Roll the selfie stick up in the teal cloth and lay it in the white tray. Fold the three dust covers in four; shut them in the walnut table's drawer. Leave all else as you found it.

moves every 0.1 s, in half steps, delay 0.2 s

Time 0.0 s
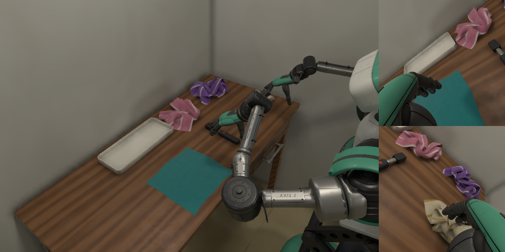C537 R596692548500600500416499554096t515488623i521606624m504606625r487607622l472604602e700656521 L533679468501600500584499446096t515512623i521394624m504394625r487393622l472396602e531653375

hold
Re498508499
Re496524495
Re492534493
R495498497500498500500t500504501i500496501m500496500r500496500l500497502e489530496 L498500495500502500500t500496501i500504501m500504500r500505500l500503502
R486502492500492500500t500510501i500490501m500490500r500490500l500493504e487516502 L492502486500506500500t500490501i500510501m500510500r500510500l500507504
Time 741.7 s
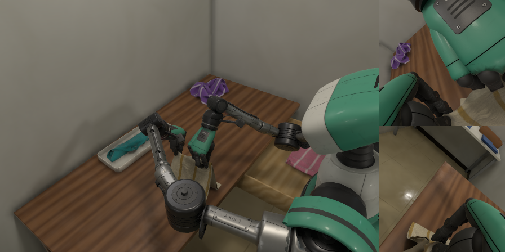C537 R508687440501600500443500418000t513535625i522547624m508550625r490543556l478542551e588683470 L484688457500600500443500418000t513463625i522451625m505450626r490457556l478458551e495639360

R505456498e494468522 L505456496
R504462497e493474517 L505462496
R502470497 L504468497
R501482498 L503480499
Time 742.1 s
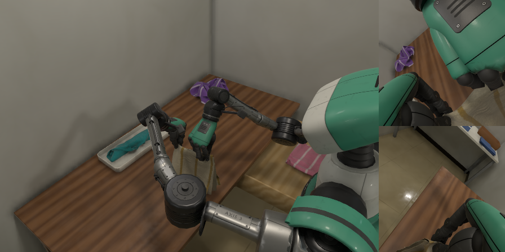C537 R509677439501600500443501418000t513535625i522547624m508550625r490543556l478542551e586677473 L485678456500600500443500417000t513463625i522451625m505450626r490457556l478458551e495634360

R500490500 L500490500
L500496500
hold
hold
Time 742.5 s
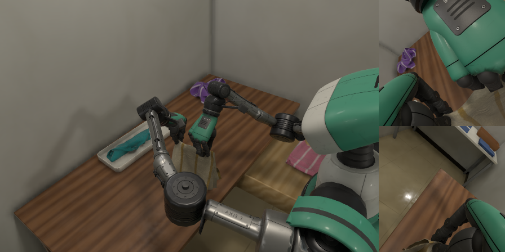C537 R510673439501600500443501418000t513535625i522547624m508550625r490543556l478542551e584675474 L485674456500600500444500417000t513463625i522451625m505450626r490457556l478458551e496632360

R501498498
hold
hold
hold
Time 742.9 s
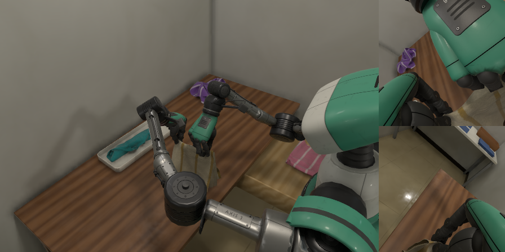C537 R510673439501600500443501418000t513535625i522547624m508550625r490543556l478542551e584675474 L485673456500600500444500417000t513463625i522451625m505450626r490457556l478458551e496632360

hold
hold
hold
hold
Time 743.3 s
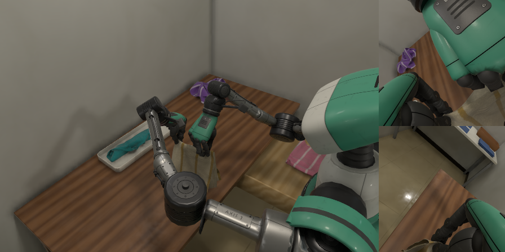C537 R510672439501600500443501418000t513535625i522547624m508550625r490543556l478542551e584675474 L485673456500600500444500417000t513463625i522451625m505450626r490457556l478458551e496632360

hold
hold
hold
hold
